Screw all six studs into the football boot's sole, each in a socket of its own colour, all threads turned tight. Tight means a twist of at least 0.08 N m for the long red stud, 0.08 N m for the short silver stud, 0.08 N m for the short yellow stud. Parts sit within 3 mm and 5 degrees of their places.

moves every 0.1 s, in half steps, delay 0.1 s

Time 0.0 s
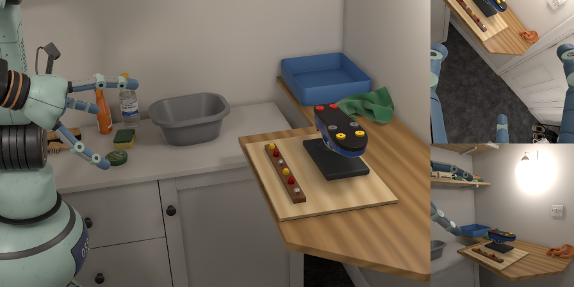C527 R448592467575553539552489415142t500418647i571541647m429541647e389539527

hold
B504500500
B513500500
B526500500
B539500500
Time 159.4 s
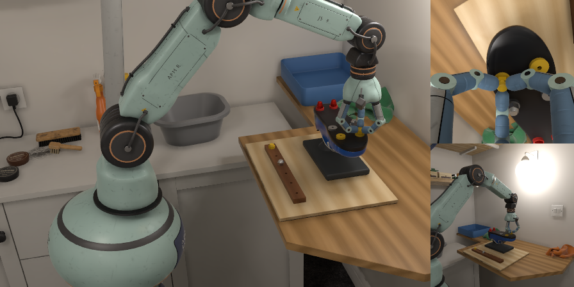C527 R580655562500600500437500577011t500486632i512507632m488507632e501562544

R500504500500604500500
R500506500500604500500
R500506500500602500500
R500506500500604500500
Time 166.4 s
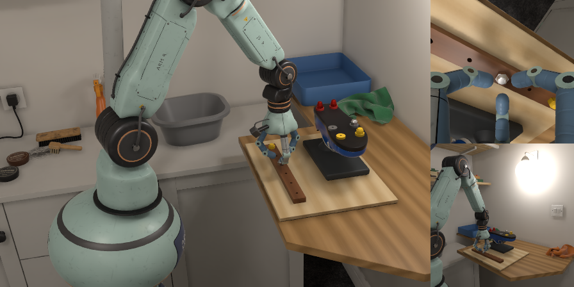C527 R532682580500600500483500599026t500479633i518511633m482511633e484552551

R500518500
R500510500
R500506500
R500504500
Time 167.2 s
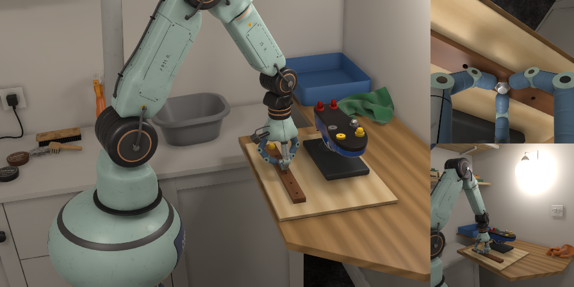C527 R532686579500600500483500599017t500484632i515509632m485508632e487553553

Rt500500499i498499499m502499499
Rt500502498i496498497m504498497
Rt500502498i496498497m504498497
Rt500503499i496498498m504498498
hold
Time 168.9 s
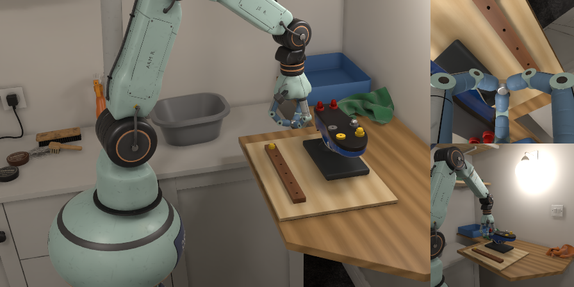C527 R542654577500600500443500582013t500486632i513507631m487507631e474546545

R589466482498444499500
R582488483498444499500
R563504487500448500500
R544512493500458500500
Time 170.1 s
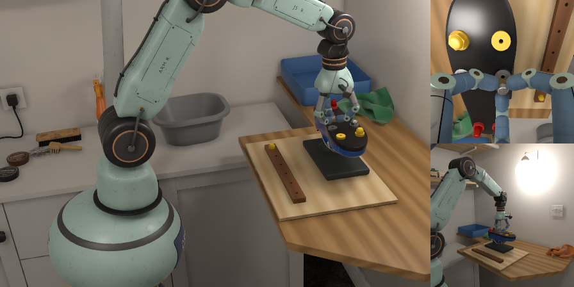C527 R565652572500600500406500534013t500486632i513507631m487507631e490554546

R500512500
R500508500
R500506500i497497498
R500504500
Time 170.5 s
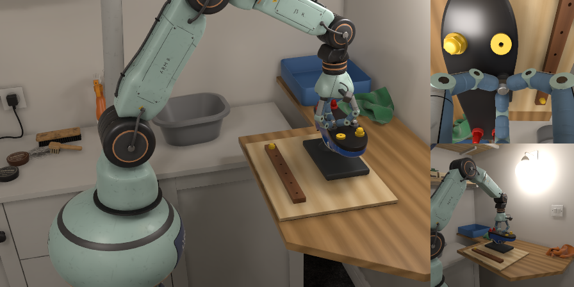C527 R565655572500600500406500534013t500486632i513507631m487507631e491555547

R500504500
R500504500500508500500
R501502498502548501500m503497498
R501500498502592501500
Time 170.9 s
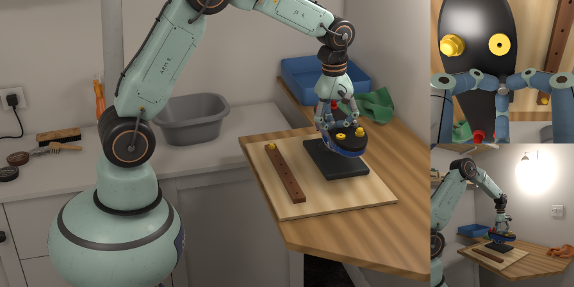C527 R565656572500600500407500536013t500486632i513507631m487507632e491555547

R501500498500612500500
R500500500500616500500
R500500500500616500500
R500500500500616500500i496499498
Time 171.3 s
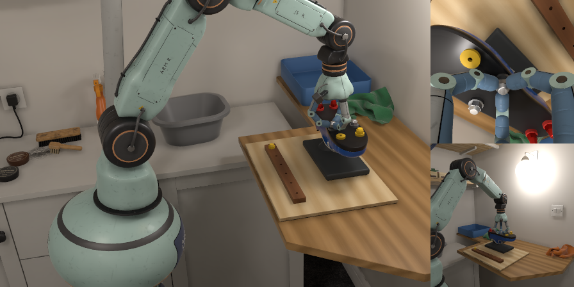C527 R565656572500600500469500595013t500486632i514506631m487507632e491555547

R500500500501616498500
R500500500503616499500
R500500500502616501500
R500500500502616501500
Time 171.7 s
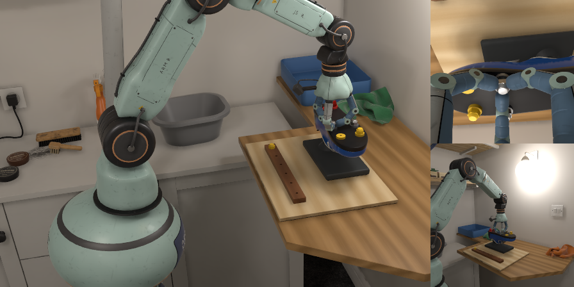C527 R565656572501600500544500590013t500486632i513506631m488507632e491555547

R502500501500618500500
R502500501500616500500
R502500501500616500500
R502500501501616498500
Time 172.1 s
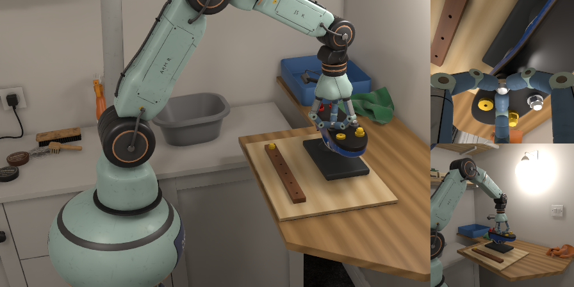C527 R565656572500600500597500523013t500486632i513506631m487507632e491555547

R502500501501618498500
R500500500502618501500
R501500498502616501500
R503500499500614500500
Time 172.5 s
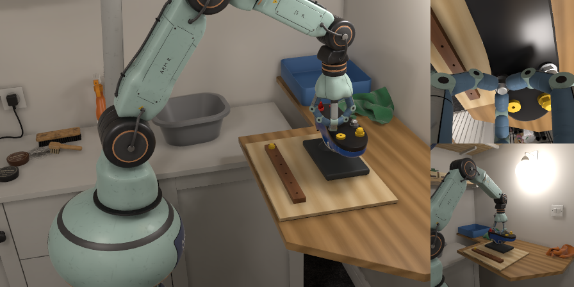C527 R565656572500600500572500431013t500486632i513506631m487506632e491555547

R500500500501614498500
R500500500501616498500
R501500498500616500500
R500500500500616500500
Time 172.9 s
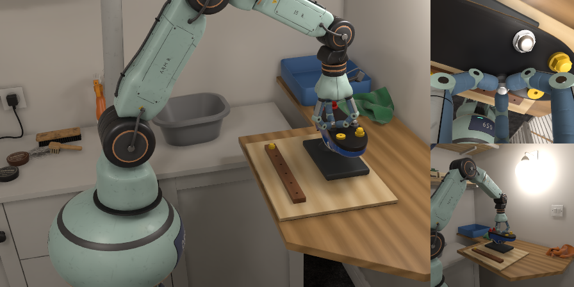C527 R565656572500600500494500400013t500486632i513506631m487506632e491555547

R500500500500616500500
R501498498502610501500
R501496498500568500500
R500492500
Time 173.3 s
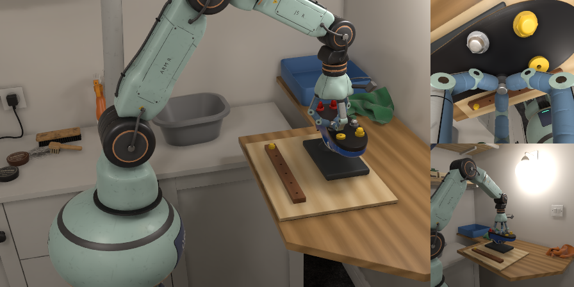C527 R565656572500600500424500435013t500486632i513506631m487507632e491555547

R500492500500504500500
Ri498500499
Rt500501499i499501500m502498498
hold
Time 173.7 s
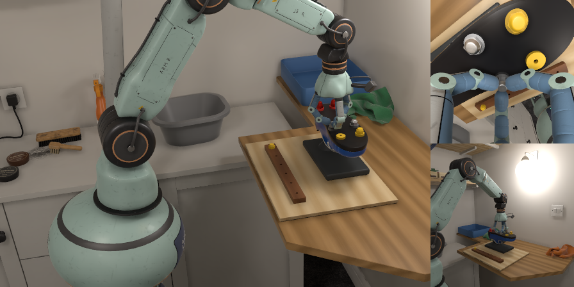C527 R565654572500600500421500439012t500486632i512507631m487506632e491555547

Rm501499499
R500498500i500499500m501500500
R500498500500492500500t500499500i501500500m499501500
R500498500500452500500t500497500i503501500m497502500
R500498500500408500500i502501500
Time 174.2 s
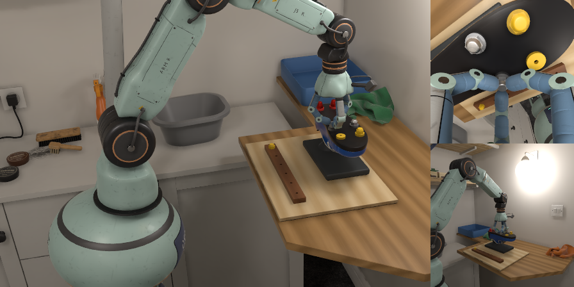C527 R565654572500600500425500433012t500486631i512507631m487506632e491554547

R500500500500388500500t500497501i502501501m498502501
R500500500500384500500t500498501i502501501
R500500500500384500500
R500500500500384500500
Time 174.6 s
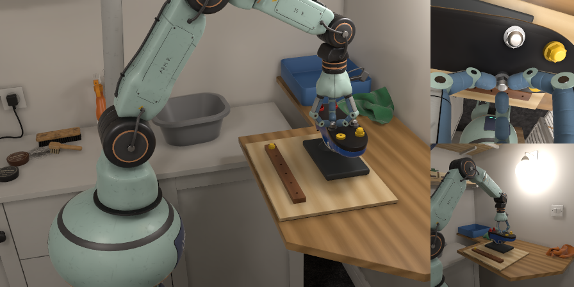C527 R565654572500600500499500400018t500483632i515508632m485508632e490554547

R500500500500384500500
R500500500500384500500
R500500500500386500500
R501500498498384499500
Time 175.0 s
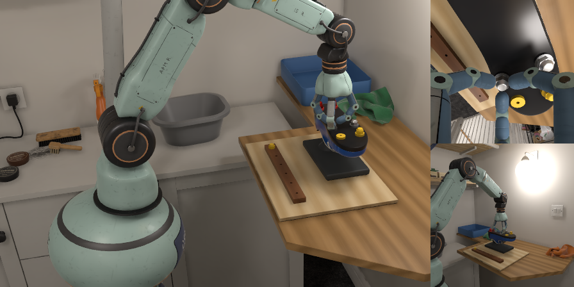C527 R565654572500600500576500435019t500482632i515509632m485509632e490554547

R501500498498386499500
R500500500499384502500
R502500501499384502500
R502500501500384500500
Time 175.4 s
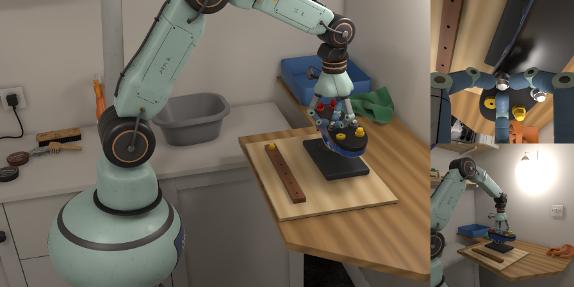C527 R565654572500600500599500516019t500482632i515509632m485509632e490554547

R500500500500382500500
R498500499498386499500
R500500500498384499500
R499500502499386502500
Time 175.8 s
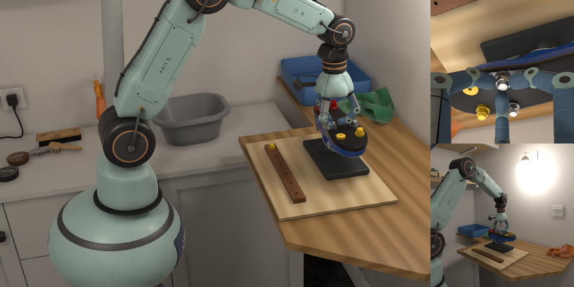C527 R565654572500600500560500580019t500482632i515509632m485509632e490554546

R500500500499384502500
R500500500500386500500
R500500500500386500500
R500500500498386499500
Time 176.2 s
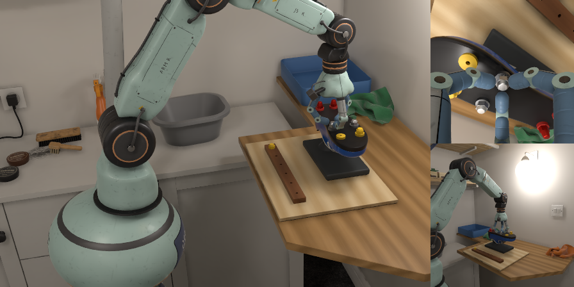C527 R565654572500600500467500594019t500482632i515509632m485509632e490554547

R500502500498384499500
R500504500500390500500t500505500i496498500m504498500
R500504500500428500500
R500500500500468500500t500505500m504498500
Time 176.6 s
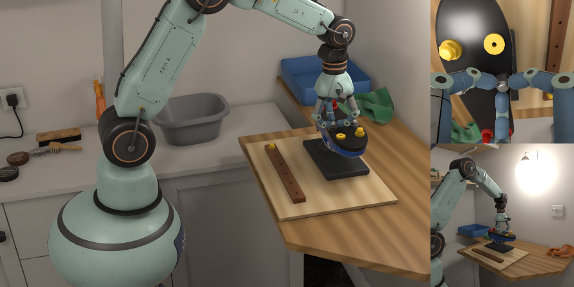C527 R565655572500600500409500541016t500484632i514508632m486508633e491554547

Rt500504500i500500501m500501500
R500500500t500501499i498499499m503499498
Rt500502498i495497497m505497497
Rm505497497
R500500500500508500500t500503498i495497497m505497497
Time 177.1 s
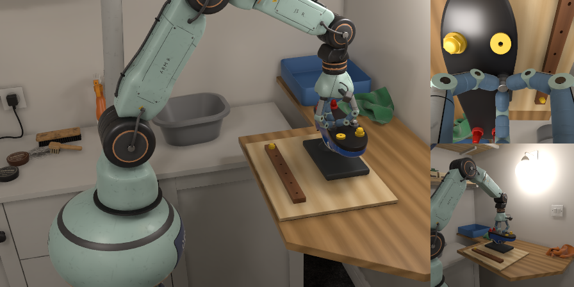C527 R565655572500600500406500534011t500487632i512507632m488507632e491554547

R500502500500548500500
R500502500500592500500
R500502500500610500500
R500502500500614500500
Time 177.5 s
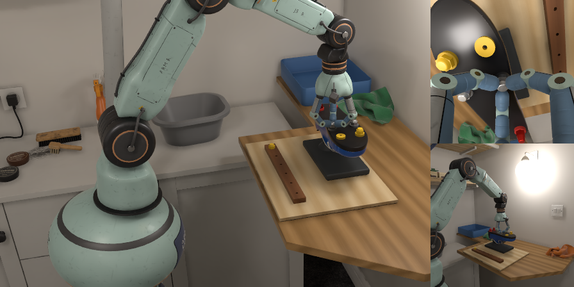C527 R565654572500600500431500572011t500487632i512507632m488507632e490554547

R500502500500616500500
R500502500500616500500
R500502500501616498500
R502502501501614498500
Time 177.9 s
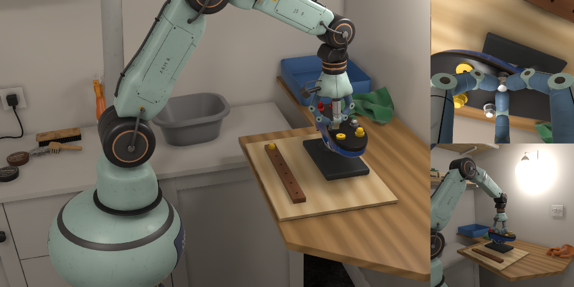C527 R565654572500600500501500600011t500487632i512507632m488507632e491554547

R502502501502614501500
R502502501502616501500
R502502501500616500500
R502502501500616500500
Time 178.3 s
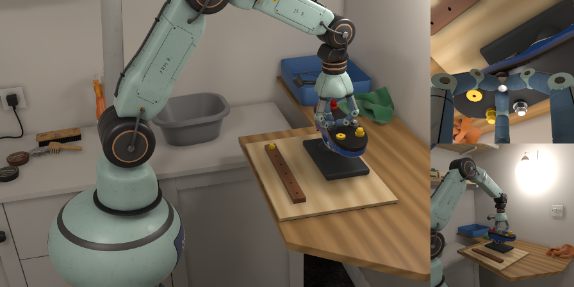C527 R565655572500600500577500564011t500487632i512506632m488507632e491555547

R503502499501618498500
R501502498501616498500
R500502500500614500500
R503502499502616501500
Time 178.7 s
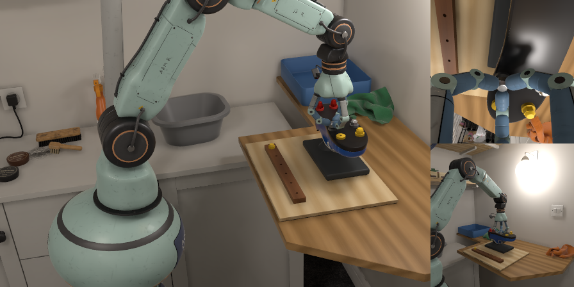C527 R565655572500600500596500472011t500487632i512506632m488507632e490554547

R503502499501616498500
R501502498501614498500
R500502500500618500500
R500502500500616500500m504498498
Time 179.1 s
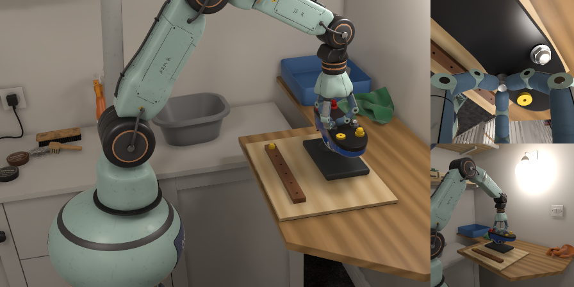C527 R565655572500600500549500413011t500486632i512506632m488506632e490554547

R501502498501614498500
R501502498501616498500
R501502498500616500500
R503502499502608501500t500503499i496499498m503498499
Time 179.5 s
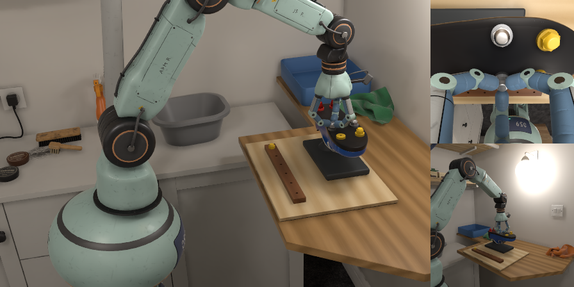C527 R565655572500600500455500411011t500486632i512506632m488506632e490554547

R500500500500572500500t500501499i499500499m501499499
R500500500500530500500t500499500i501500500m499500500
Rt500496500i503501500m497502500
Rt500496500i504502500
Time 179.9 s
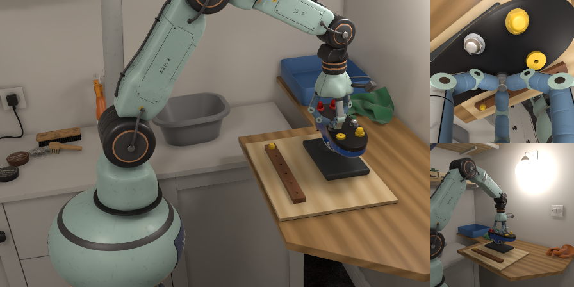C527 R565655572500600500421500439011t500486632i512507632m488507632e491554547

hold
Rm498501500
R500498500500492500500t500499500
R500498500500452500500
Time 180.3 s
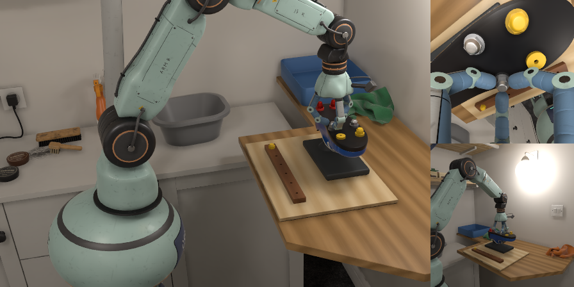C527 R565655572500600500421500438019t500483632i516508632m485508632e491555547

R500500500500408500500
R500500500500390500500
R500500500500384500500
R500500500498384499500
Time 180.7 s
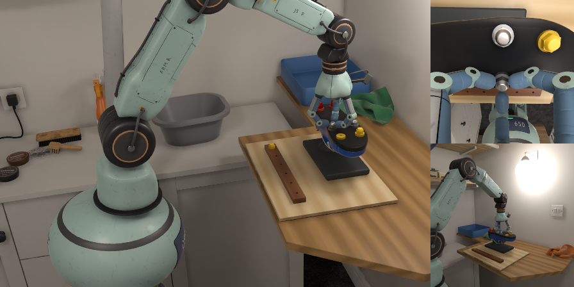C527 R565654572500600500467500406020t500482632i516508632m484509632e490554547

R500500500498386499500
R500500500500384500500
R501500498499386502500
R501500498499386502500
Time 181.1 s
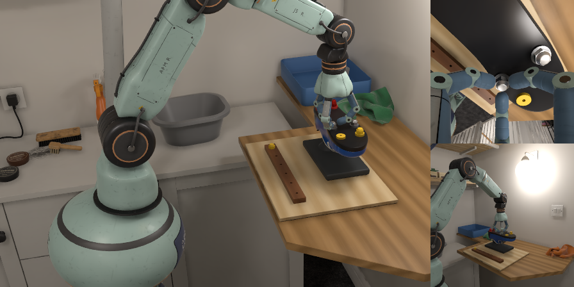C527 R565654572500600500560500420020t500482632i516508632m484509632e490554547

R500500500500386500500
R500500500500386500500
R500500500500384500500
R500500500500384500500
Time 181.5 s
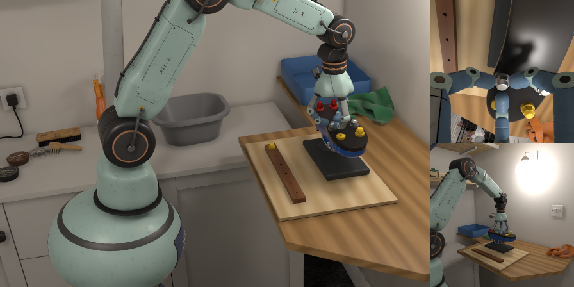C527 R565654572500600500600500494020t500482632i516508632m484509632e490554547

R500500500498384499500
R500500500498384499500
R500500500499386502500
R500500500499386502500
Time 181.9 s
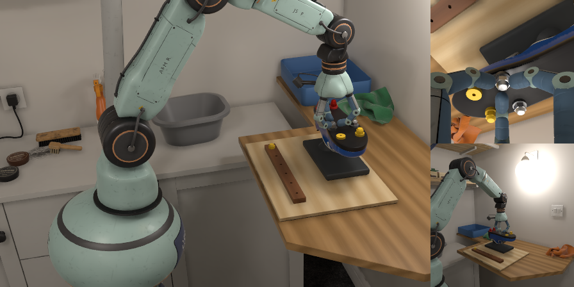C527 R565654572501600500575499566020t500482632i516508632m484509632e490554546

R502502501500386500500
R500500500498384499500
R500500500498386499500
R499500502500386500500
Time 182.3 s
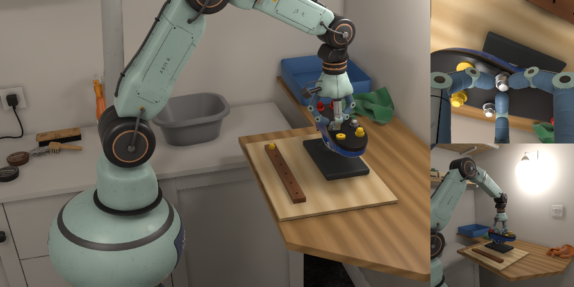C527 R565654572500600500488500599020t500482632i516508632m484509632e490554547

R500500500499384502500
R500502500498382499500
R500504500500392500500t500505500i496498500m504498500
R500502500500432500500
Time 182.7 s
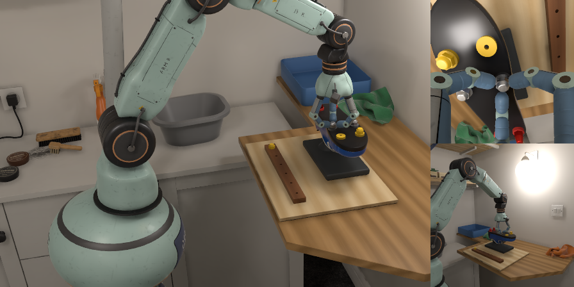C527 R565655572500600500416500554020t500482632i516508632m484509632e491554547

R500500500500472500500m504498500
R500500500500490500500t500504500i496498500m504498500
Rt500500499i498499499m502499499
Rt500502498i496498497m504498497
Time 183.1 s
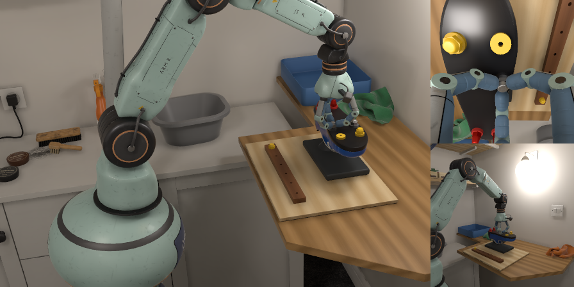C527 R565655572500600500406500534012t500486633i513507633m487507633e491555547

Ri495497496m505498496
R500500500500510500500i496498497m504498497
R500500500500550500500
R500500500500592500500
R500500500500610500500
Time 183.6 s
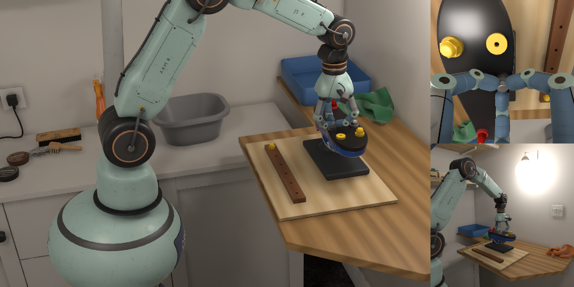C527 R565655572500600500409500541011t500487632i512506632m488507632e491555547

R500502500500616500500
R500502500500616500500
R500500500500614500500
R500502500501614498500
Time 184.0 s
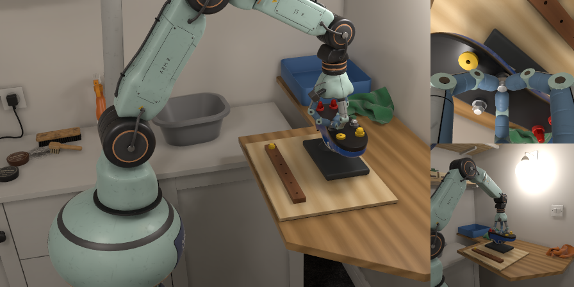C527 R565655572500600500480500598011t500487632i512506632m488507632e491555547

R500502500501614498500
R502500501502614501500
R503502499502614501500
R501502498500616500500
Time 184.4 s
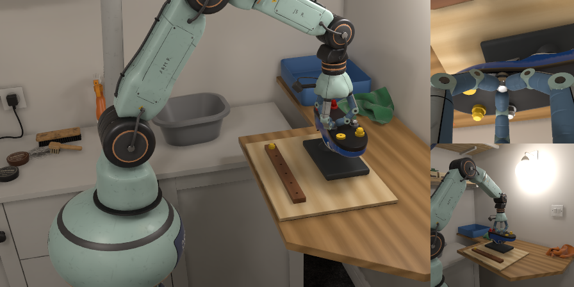C527 R565655572500600500552500585011t500487632i512506632m488507632e491555547

R500502500500614500500
R502502501501616498500
R501502498501618498500
R501502498500616500500
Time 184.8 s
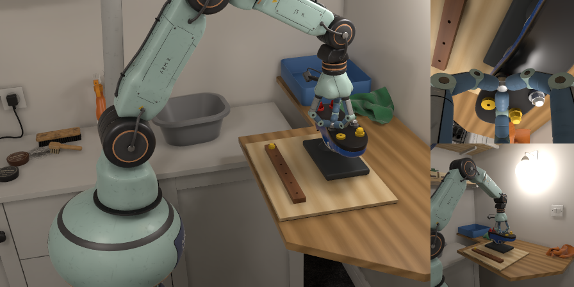C527 R565655572500600500600500504011t500486632i512506632m488506632e491555547

R503502499502616501500
R501502498501614498500
R500502500501616498500
R500502500500616500500
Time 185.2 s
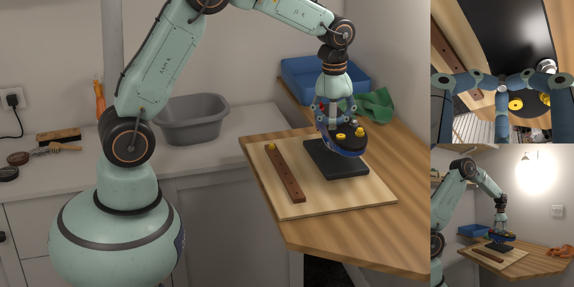C527 R565655572500600500574500433011t500486632i512506632m488506632e491555547

R501502498500616500500
R501502498501616498500
R501502498501616498500
R501502498502614501500
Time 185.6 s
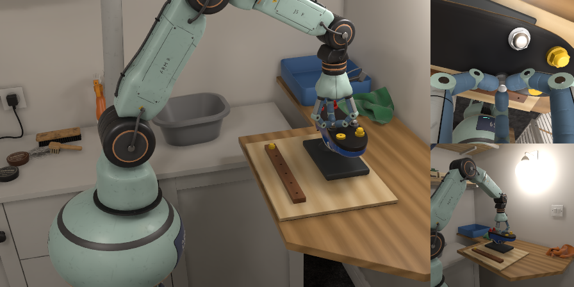C527 R565655572500600500496500400011t500486632i512506632m488506632e491555547

R500502500502608501500i498499499m502499499
R500500500500570500500t500501500i499500500m501500500
R500498500500530500500t500499500i501500500m499500500
Rt500496500i503502500m497502500
